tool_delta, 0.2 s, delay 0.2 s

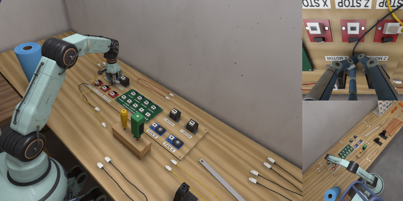R -199 793 999, 0 100 0, -29 0 96, 13, tips 0 1 146, 9 5 149, -28 17 146. Base. Camera 1679, 3 69 73, 100 -4 0

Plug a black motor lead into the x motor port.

R511498501500500500498t500508495i482490489m510494497 B500500500
